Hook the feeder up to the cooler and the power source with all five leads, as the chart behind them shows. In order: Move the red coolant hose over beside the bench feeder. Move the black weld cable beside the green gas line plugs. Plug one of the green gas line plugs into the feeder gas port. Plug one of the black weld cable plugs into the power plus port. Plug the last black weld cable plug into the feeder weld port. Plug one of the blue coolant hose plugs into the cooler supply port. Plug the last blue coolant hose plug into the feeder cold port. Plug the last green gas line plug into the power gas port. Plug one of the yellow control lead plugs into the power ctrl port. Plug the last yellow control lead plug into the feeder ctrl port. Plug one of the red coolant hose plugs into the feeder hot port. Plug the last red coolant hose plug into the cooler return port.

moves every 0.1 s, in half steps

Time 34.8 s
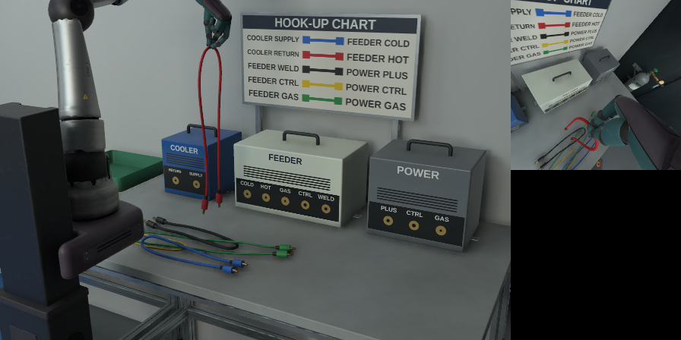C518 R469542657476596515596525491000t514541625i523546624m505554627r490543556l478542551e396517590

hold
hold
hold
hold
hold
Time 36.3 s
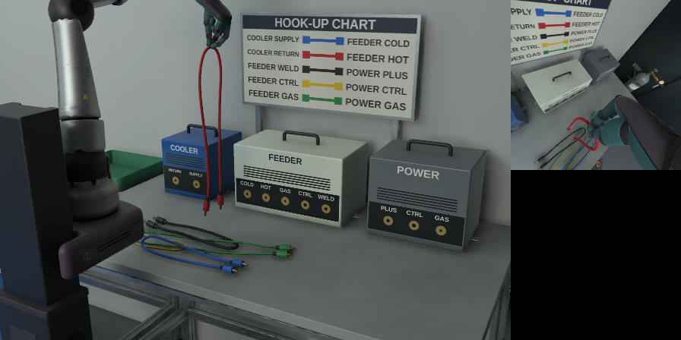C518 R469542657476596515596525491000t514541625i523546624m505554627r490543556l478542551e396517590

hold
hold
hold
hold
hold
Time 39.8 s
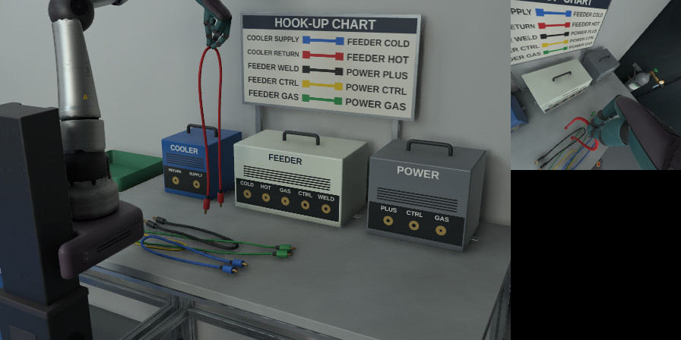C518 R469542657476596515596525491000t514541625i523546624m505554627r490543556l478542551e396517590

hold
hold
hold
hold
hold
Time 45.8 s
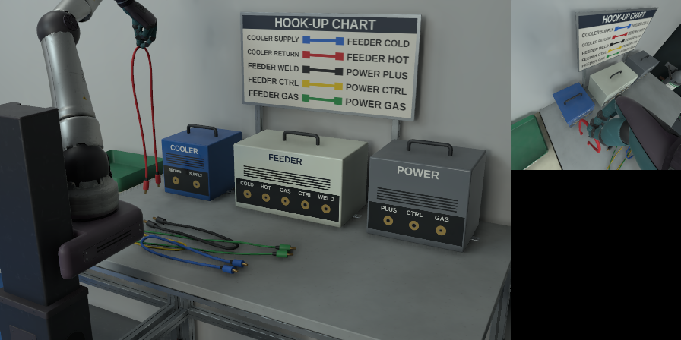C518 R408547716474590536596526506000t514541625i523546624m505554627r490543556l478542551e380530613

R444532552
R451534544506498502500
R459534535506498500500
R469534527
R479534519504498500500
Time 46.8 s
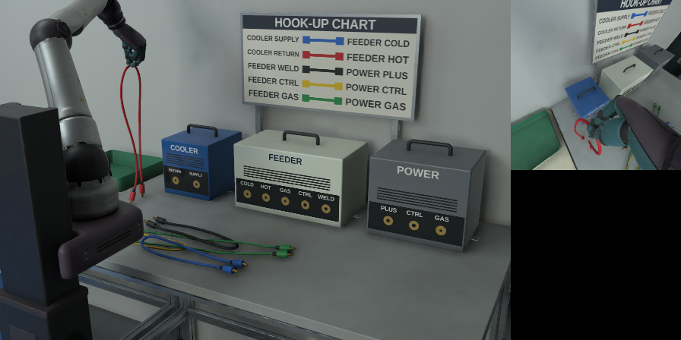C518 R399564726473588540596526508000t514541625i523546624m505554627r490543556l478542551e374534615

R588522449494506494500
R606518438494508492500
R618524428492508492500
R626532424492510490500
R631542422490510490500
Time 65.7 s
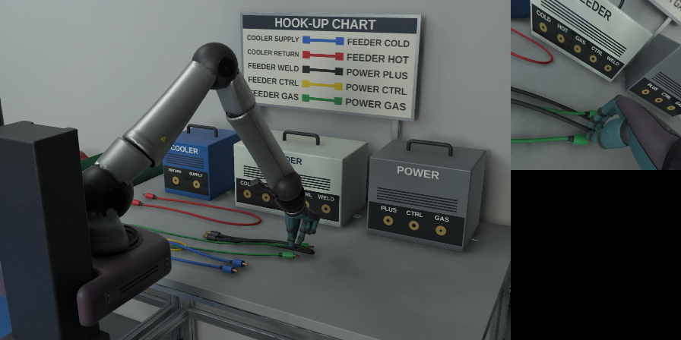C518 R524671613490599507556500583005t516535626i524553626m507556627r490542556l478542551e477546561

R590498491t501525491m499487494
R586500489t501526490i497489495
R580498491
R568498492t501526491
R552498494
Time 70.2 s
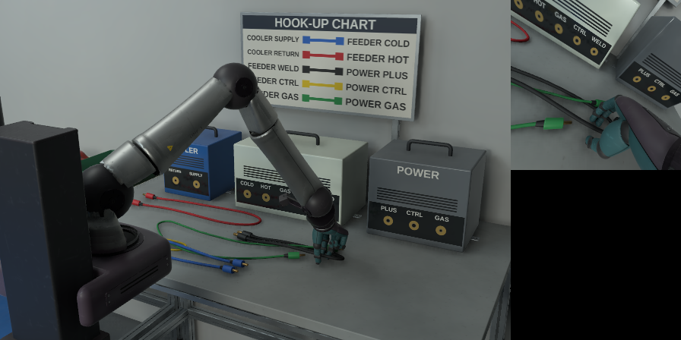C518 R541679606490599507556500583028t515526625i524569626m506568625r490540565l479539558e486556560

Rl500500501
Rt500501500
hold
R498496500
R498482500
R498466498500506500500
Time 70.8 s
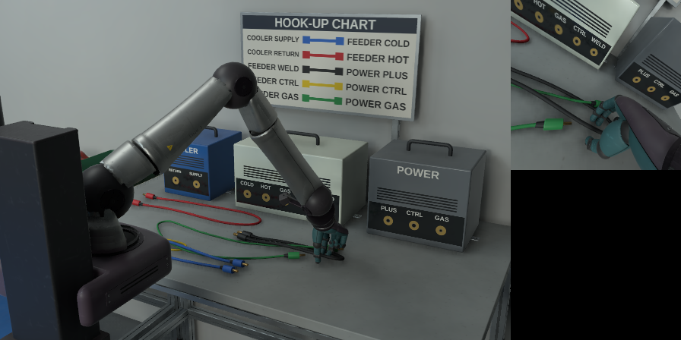C518 R541678606490599507556500583027t515526625i524568625m506568625r490540566l479539559e486555560

R498450496500524500500
R496444492502544500500e464446487
R494448490502560500500e460446489
R490456488502570500500e448452510
R488464488502574500500
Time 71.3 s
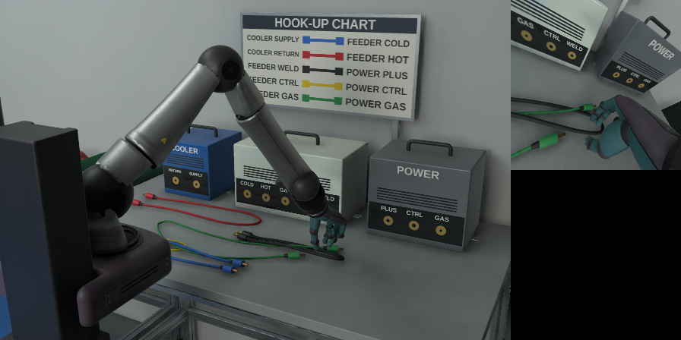C518 R540668605493599511579499561027t515526625i524568625m506568625r490540566l479539559e479546559

R488470486502574500500
R488470486502574498500
R490470486500576498500
R490468486502576498500
R490468486502576498500
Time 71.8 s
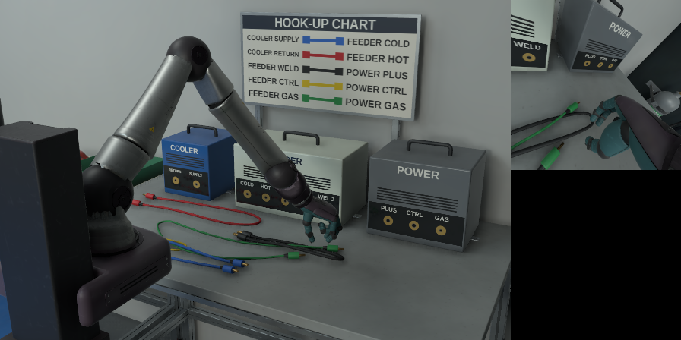C518 R539663602499599514599498515027t515526625i524568625m506568625r490540566l479539559e462543574

R487472484502576498500
R487474484502576496500
R487474484500576496500
R487476484500576496500e439520544
R487476482500576498500e453520534
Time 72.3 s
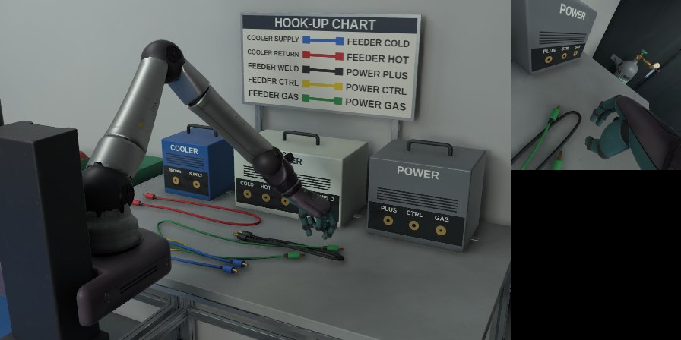C518 R536658599508599513593497465027t515526625i524568625m506568625r490540566l479539559e445546585

R487478480500576498500e465520529
R485480480500576498500e475524527
R485480480500576498500e483526525
R485480480500572498500e493526520
R487482480498568498500e501526518
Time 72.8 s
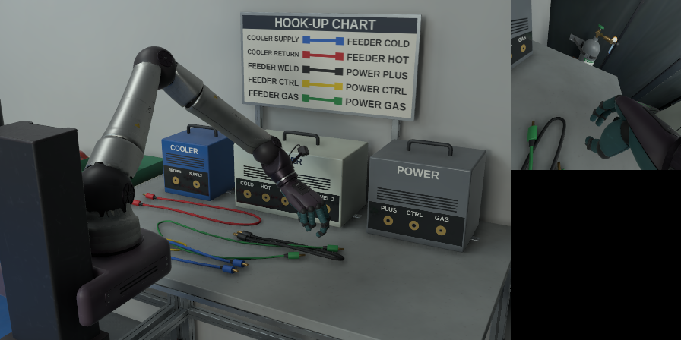C518 R534655596515599508564496424027t515526625i524568625m506568625r490540566l479539559e440550590

R489486484498556498500
R492488486498544498500
R496492490500528500500
hold
hold
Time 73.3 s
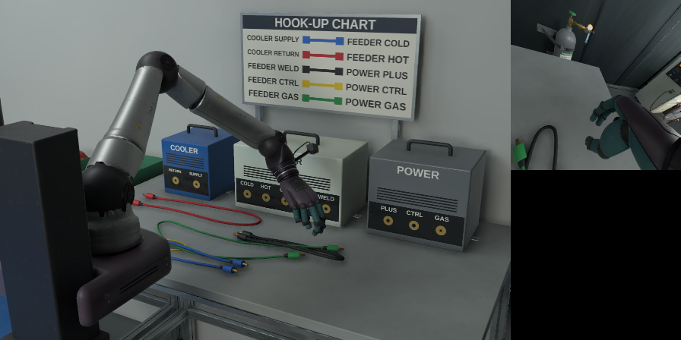C518 R533653594517599503544495410027t515526625i524568625m506568625r490540566l479539559e441552592

hold
R500500498
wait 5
R502500496
hold
hold
R500498498
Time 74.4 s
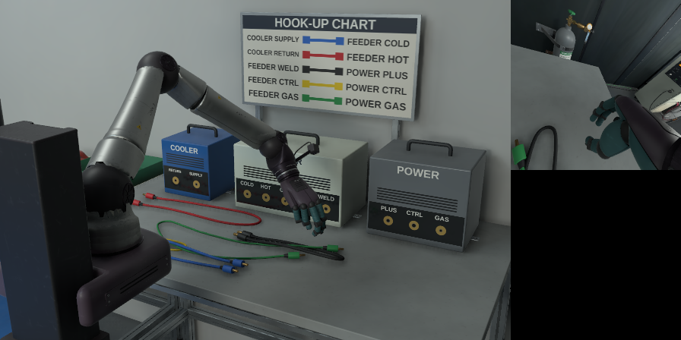C518 R533653594517599503544496410027t515526625i524568625m506568625r490540566l479539559e441553592

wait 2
B504501500
B516505500
B531509500
B544512500
B549513500
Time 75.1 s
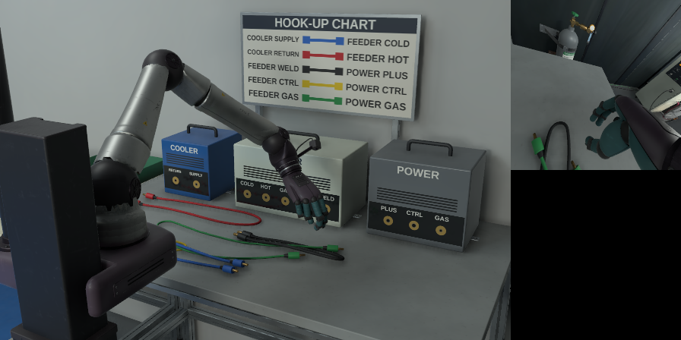C518 R536653604517599504544496410027t515526625i524568625m506568625r490540566l479539559e444553603

B547513500
B538511500
B523507500
hold
hold
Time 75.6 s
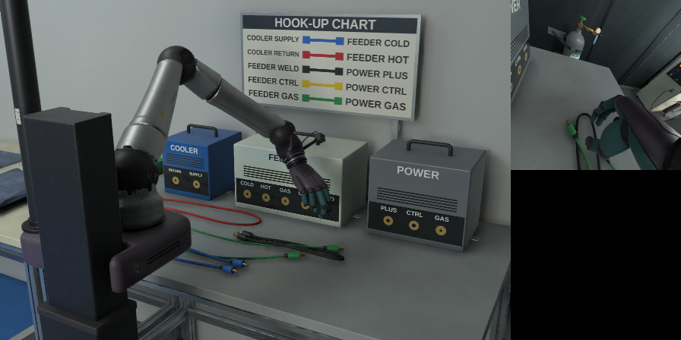C518 R540653622517599503544495410027t515526625i524568625m506568625r490540566l479539559e448552619

hold
hold
hold
hold
hold
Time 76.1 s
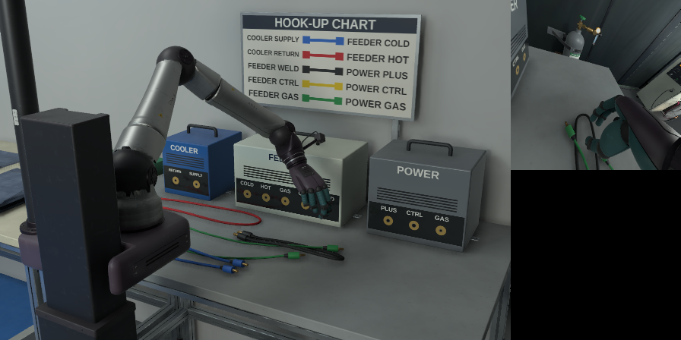C518 R540653621517599503544496410027t515526625i524568625m506568625r490540566l479539559e448553619

hold
R506512498500514500500i500499500m500499500
R514524500500528498500
R522542501500546498500i500499500
R528552503500558498500
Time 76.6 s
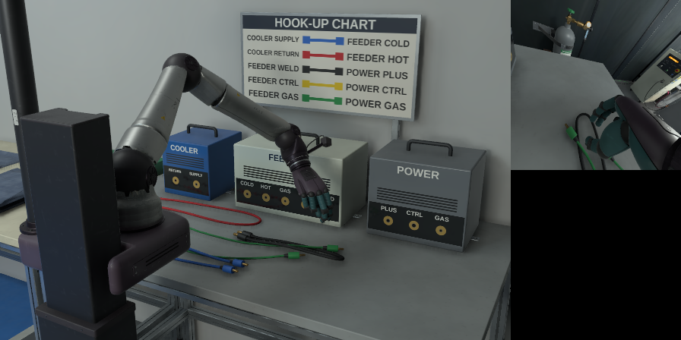C518 R542657621518598500530495405026t515526625i524567625m506567625r490540566l479539559e451557621

R530556503500564498500
R530556501498562498500
R526548499498554498500
R520538499498542498500
R512522500500526500500
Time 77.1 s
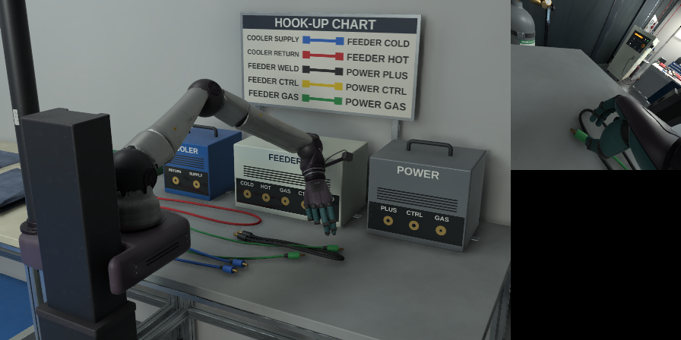C518 R548666621518598492492494400026t515526625i524567625m506567625r490540566l479539559e465574624

hold
hold
hold
R498500498
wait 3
R514512498500502500500
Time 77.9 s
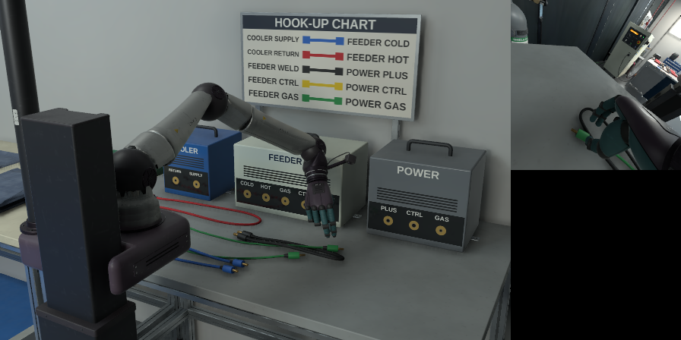C518 R548667621517598492489494401026t515526625i524567625m506567625r490540566l479539559e467577624

R528524495500504500500
R538544495500506500500
R538554495
R526554499
R516546505502500500500
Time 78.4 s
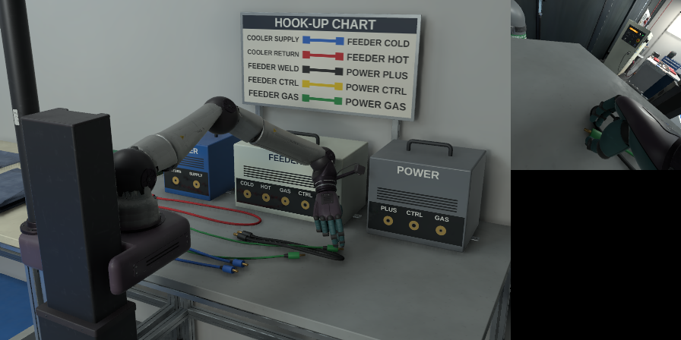C518 R554676621517598491486494401026t515526625i524567625m506567625r490540566l479539559e474585622

R507530516502496500500
R505516522502492500500
R501504522500492500500
R499500516500494500500
R496500508500496500500
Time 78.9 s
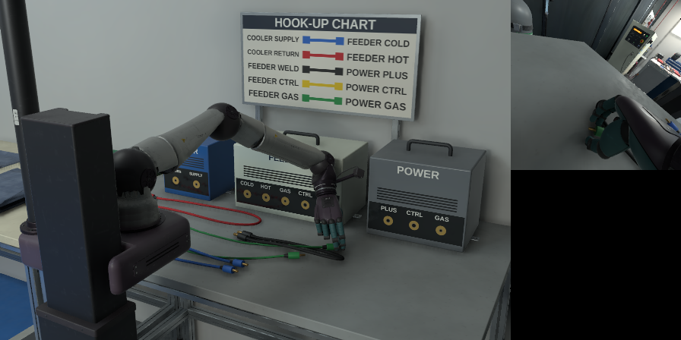C518 R555679625517598492490494401026t515526625i524567625m506567625r490540566l479539559e475590622

hold
hold
hold
hold
R492498496500492502500
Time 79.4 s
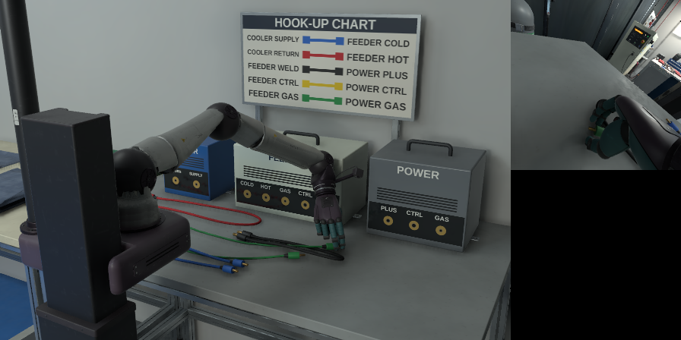C518 R555679625517598493491494401026t515526625i524567625m506567625r490540566l479539559e475589622

R484498497500484502500
R478498495500476504500
R474498495502474504500
R476498495502476504500
R478498495500480502500
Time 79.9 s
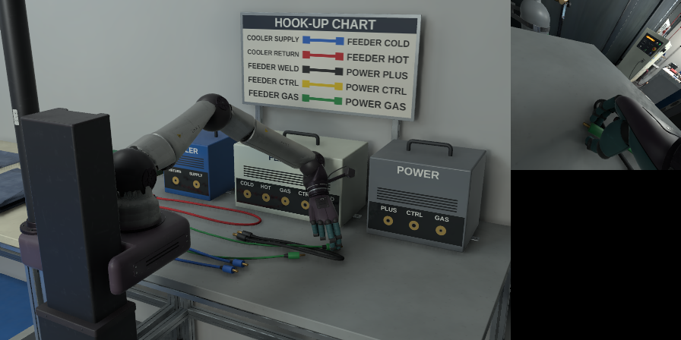C518 R551679625515599496506495400026t515526625i524567625m506567625r490540566l479539559e469584625

R486498496500486502500
hold
hold
hold
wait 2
R500500498
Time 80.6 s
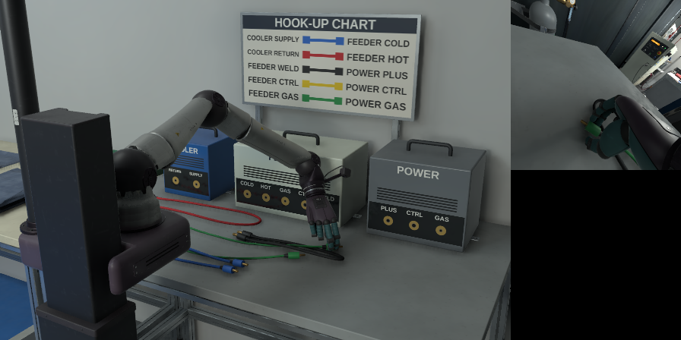C518 R549679624515599496511495401026t515526625i524567625m506567625r490540566l479539559e467582625

R500502498
R500506498
R500508498
R500510498
R500498498
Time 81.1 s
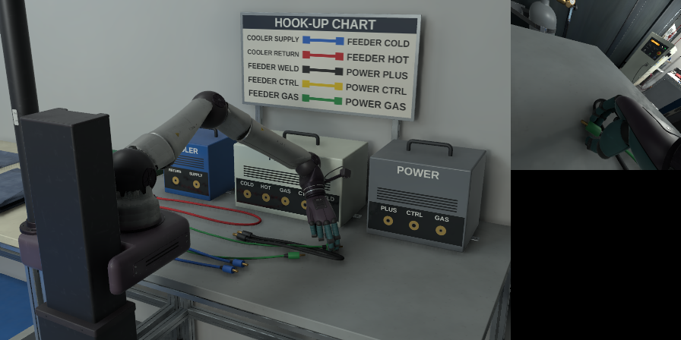C518 R549679624515599496511494401026t515526625i524567625m506567625r490540566l479539559e467582625

hold
hold
R498498498
hold
hold
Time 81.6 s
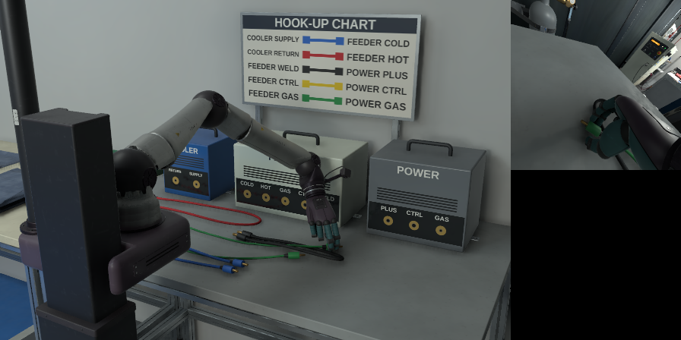C518 R549679624515599496511495401026t515526625i524567625m506567625r490540566l479539559e467582625

hold
hold
R498498496500500498500
R498500494
hold
hold
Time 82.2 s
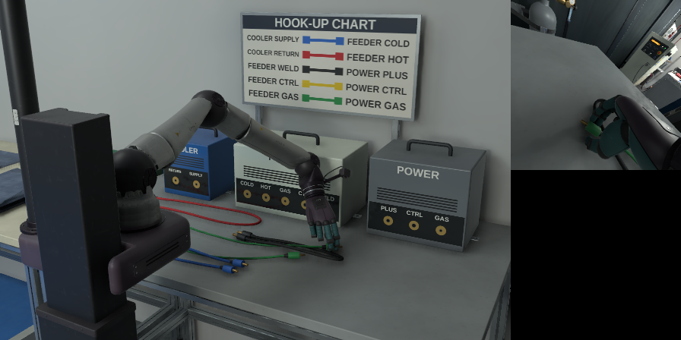C518 R549679624516599496511494401026t515526625i524567625m506566625r490540566l479539559e466582626

hold
hold
Rt500505500i500495500m500495500
hold
Rt500505500i500495500m500495500
Rt500505500i500495500m500495500
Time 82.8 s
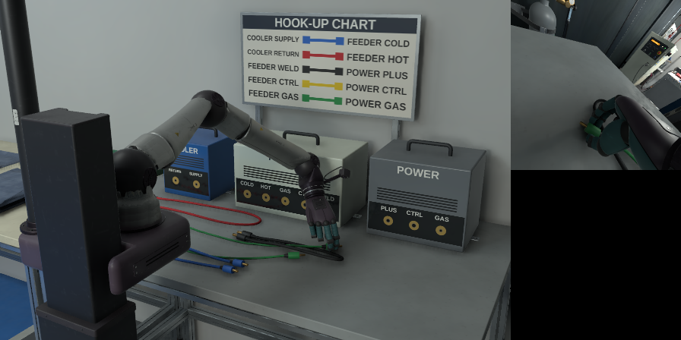C518 R549679624516599496511494401017t515530625i524563625m507562625r490540566l479539559e466582626

Rt500501500i500499500m500499500
Rt501510497i499496499m499496498r500500499l500500499
Rt502520493i498492497m499492496r500500497l501500497
Rt502525490i498488495m499488494
Rt502523491r500500497l501501497
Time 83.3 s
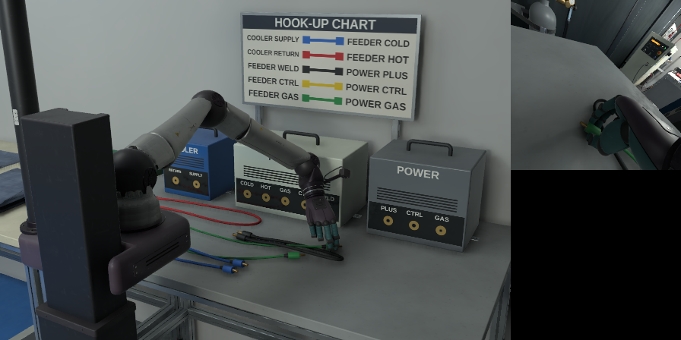C518 R549679624516599496511494401013t515533624i524561625m506561625r490540563l479539557e466582626

Rt502524491i498487495m500487494r500500497
Ri498487496l500500498
Rr500500497l500500498
hold
Rr500501497l500501498
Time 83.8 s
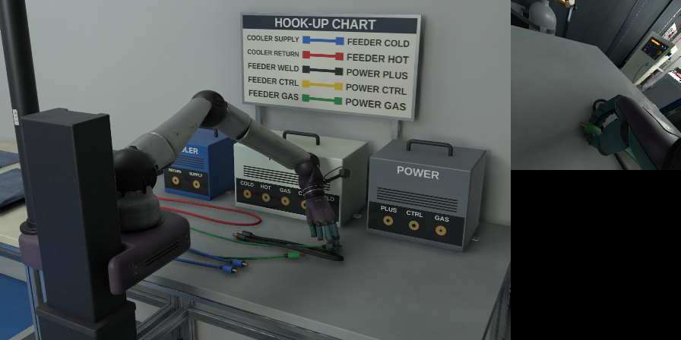C518 R549679624516599496511494401013t515533624i524561625m507560625r490540559l479540553e466582626

hold
hold
R500486498r500501499l500501499
R500470498
R498450500502498500500
R496434500r499501499l500500499
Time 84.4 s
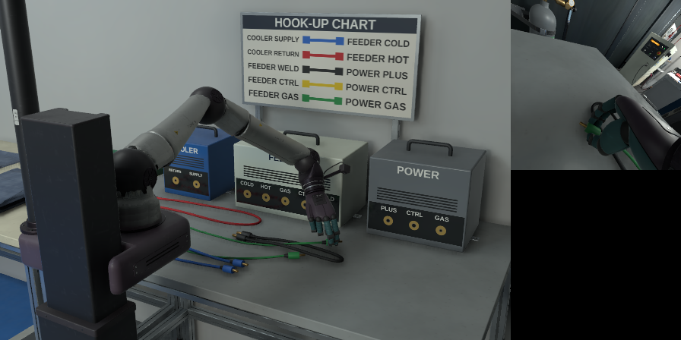C518 R549675624516599497511495401013t515533624i524561625m507561625r490542557l478542551e466579625

R494420502504496500500
R492410504504496498500
R488400508506494498500
R480392515506490498500
R467388527506486498500
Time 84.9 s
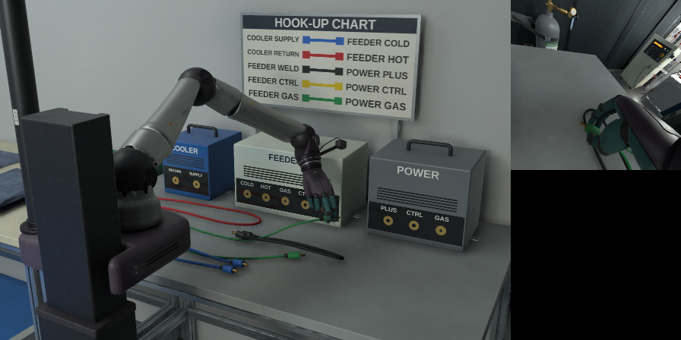C518 R547657626517599501515498401013t515533624i524561625m507560625r490542556l478542551e460567623

R451390540504480500500
R432404558504474500500
R416420571502466500500
R407446585500460500500
R403472591500454500500
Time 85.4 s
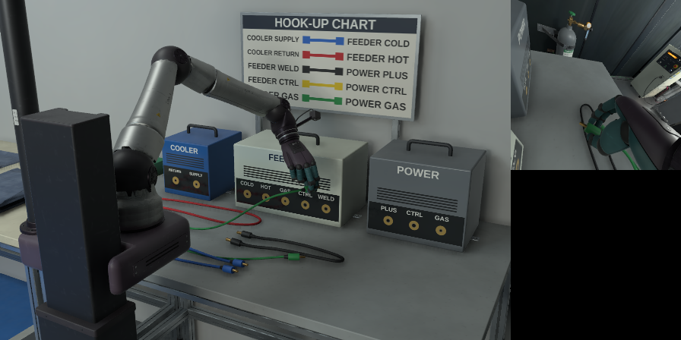C518 R533640639517598506535500406013t515533624i524560625m507561625r490542556l478542551e445553620

R405506597500448500500
R411536597500446500500
R419564593500444502500
R427582586502442502500
R434598570506442506500
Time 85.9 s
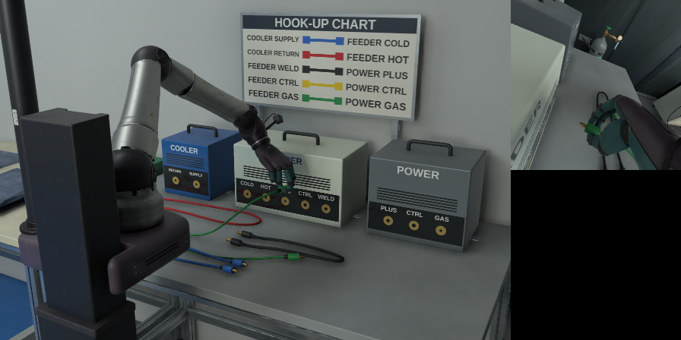C518 R516650658513598512566500425013t515533624i524560625m507561625r490542556l478542551e432552621

R442606554512444510500
R459604537515450516500t504524491m498487494r500501500
R481590529517460517500
R499560524512472514500
R509532522
